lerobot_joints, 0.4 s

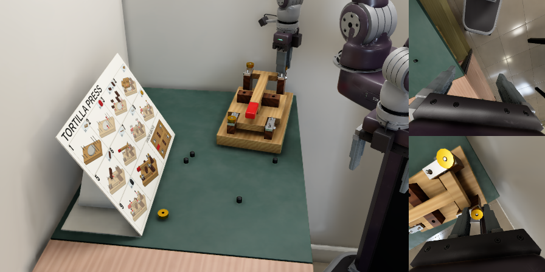R joints 110 14 37 110 0 19 149, -43 -477 1000, 0 1 -100, -98 -21 0, 32. L joints -31 10 33 104 0 32 31, 349 14 1057, 0 0 -100, 0 100 0, 94. Torso joints 820. Base. Camera 1078 224 1602, -61 -57 -56, -68 73 -1
{"right_j1.pos": 109.7, "right_j2.pos": 14.4, "right_j3.pos": 37.1, "right_j4.pos": 109.6, "right_j5.pos": -0.1, "right_j6.pos": 19.2, "right_j7.pos": 148.5, "right_grip.pos": 35, "left_j1.pos": -30.9, "left_j2.pos": 10.4, "left_j3.pos": 33.3, "left_j4.pos": 104.0, "left_j5.pos": 0.1, "left_j6.pos": 32.2, "left_j7.pos": 30.8, "left_grip.pos": 100, "t1.pos": 820.3, "forward.pos": 0.0, "left.pos": 0.0, "turn_left.pos": 0.0}

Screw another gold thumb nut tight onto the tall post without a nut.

{"right_j1.pos": 109.4, "right_j2.pos": 14.2, "right_j3.pos": 37.2, "right_j4.pos": 110.0, "right_j5.pos": -1.1, "right_j6.pos": 18.6, "right_j7.pos": 140.0, "right_grip.pos": 35, "left_j1.pos": -30.9, "left_j2.pos": 10.4, "left_j3.pos": 33.3, "left_j4.pos": 104.1, "left_j5.pos": 0.1, "left_j6.pos": 32.2, "left_j7.pos": 30.8, "left_grip.pos": 100, "t1.pos": 820.4, "forward.pos": 0.0, "left.pos": -0.1, "turn_left.pos": 0.0}
